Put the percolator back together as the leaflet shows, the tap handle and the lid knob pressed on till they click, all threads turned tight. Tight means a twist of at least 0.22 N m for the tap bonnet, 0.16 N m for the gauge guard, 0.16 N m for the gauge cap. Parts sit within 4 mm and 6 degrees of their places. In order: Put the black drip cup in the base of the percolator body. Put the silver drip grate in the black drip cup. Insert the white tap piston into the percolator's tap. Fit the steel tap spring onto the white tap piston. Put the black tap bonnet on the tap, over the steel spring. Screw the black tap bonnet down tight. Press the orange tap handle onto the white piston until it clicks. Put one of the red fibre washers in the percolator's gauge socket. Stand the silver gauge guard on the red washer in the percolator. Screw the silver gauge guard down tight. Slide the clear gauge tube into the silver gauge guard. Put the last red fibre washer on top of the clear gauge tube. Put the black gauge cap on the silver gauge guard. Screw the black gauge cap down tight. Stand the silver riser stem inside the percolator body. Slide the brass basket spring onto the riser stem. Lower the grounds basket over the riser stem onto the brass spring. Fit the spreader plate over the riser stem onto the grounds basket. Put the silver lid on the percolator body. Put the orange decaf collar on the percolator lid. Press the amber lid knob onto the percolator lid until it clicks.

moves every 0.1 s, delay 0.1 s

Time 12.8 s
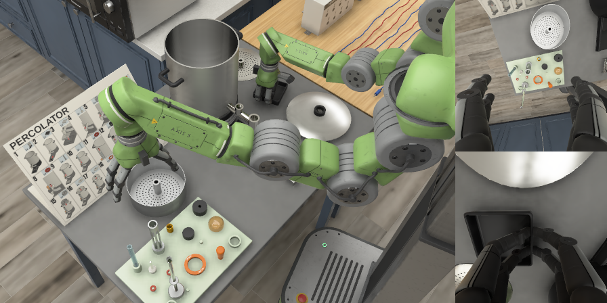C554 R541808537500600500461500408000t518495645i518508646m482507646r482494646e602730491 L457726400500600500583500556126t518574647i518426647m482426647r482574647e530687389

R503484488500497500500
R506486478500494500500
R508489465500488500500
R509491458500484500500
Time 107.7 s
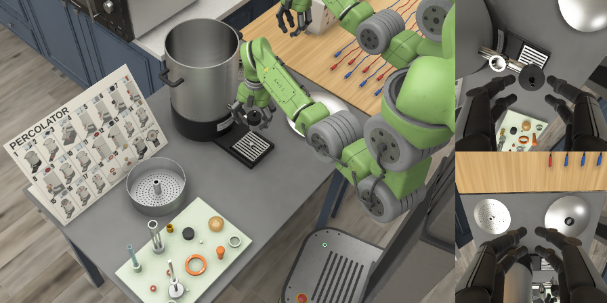C554 R559746555500600500574500433012t519486646i518514647m482514647r482486646e607702497 L525768478500600500595500470051t519533647i518466647m482467646r482533647e566706412

L500501498
hold
hold
Lt500497500i500503500m500502501r500497500
Lt500494500i500506500m500504501r500495500
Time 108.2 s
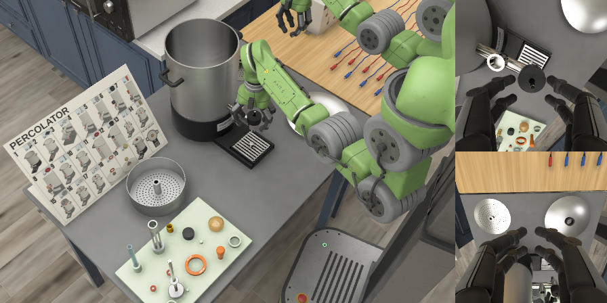C554 R559746555500600500574500433012t519486646i518514647m482514647r482486646e607702497 L525769477500600500596500471051t519533647i518466647m482467646r482533647e566707412

Lr500495500
Lt500494500i500506500m500505500r500495500
Lt500500499i500506500m500506500r500495500
L500499499i500501500m500506500r500495500
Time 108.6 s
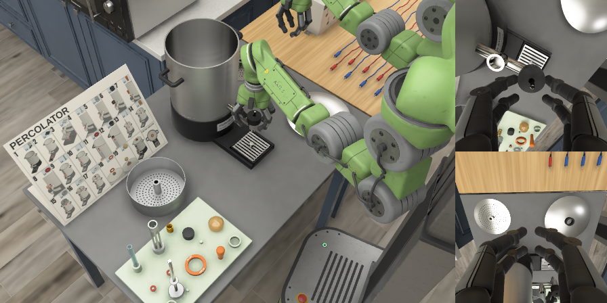C554 R559746555500600500574500433012t519486646i518514647m482514647r482486646e607702497 L525769477500600500596500471040t519528647i518472647m482472647r482527647e566707412

Lm500506500r500495500
Lm500506500r500495500
Lm500506500r500495500
L501499499501501500500t499500500m500506500r500495500
